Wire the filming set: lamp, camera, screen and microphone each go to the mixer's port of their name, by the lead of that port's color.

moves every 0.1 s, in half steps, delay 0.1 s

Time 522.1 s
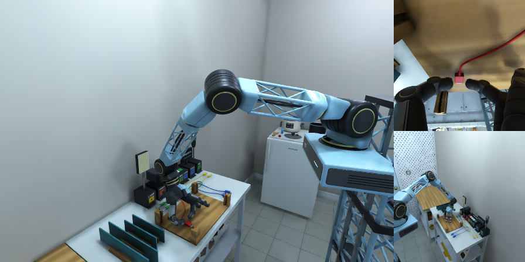C516 R491669460536590475566495575024t500475658i530621660m500523660r470625657e522517429

R500510500
R500508500
R500506500
R500506500
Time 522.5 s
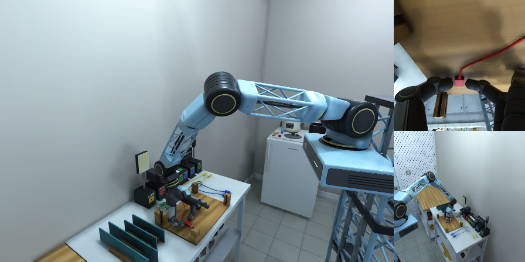C516 R491671460536590475566495575024t500475658i530621660m500523660r470625657e522519430

R500506500i500503498
R500506500i500503497
R502506501
R501506503i500502497
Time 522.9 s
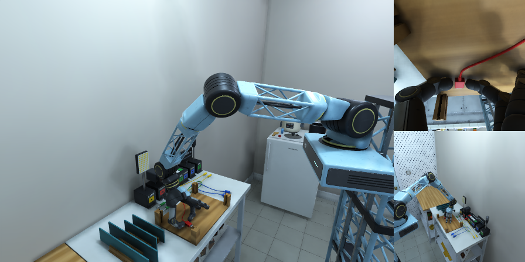C516 R491672460536590475566494575024t500475658i530624657m500523660r470625657e521520429

R499508502i500502498
R500500500500500500500i500501499
Ri500502498
Ri500499501
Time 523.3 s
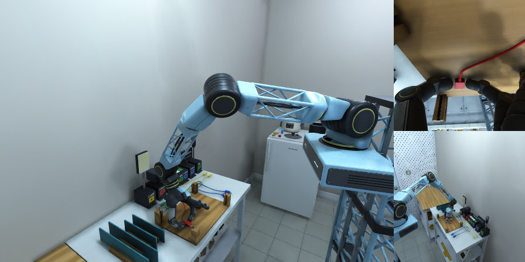C516 R491672460536590475566494575024t500475657i530626655m500523660r470625657e521520429

Rt500500501i500499502
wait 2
Rt500501501m500499500
R502500501498500499500t500504500m500495500
Rt500505500
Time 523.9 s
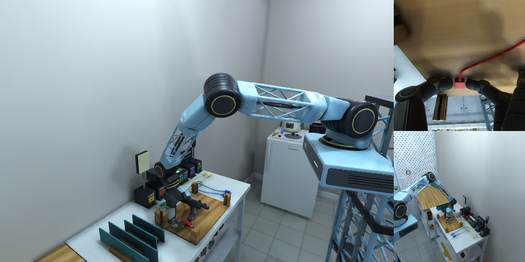C516 R491672460536590475566494575024t500475658i530626656m500522660r470625657e521520430

Rm500495500
Rt500499500m500499500
R500502500t500505497i500497503m500489494r500497502
R501506498t500513492i500493506m500477485r500493506
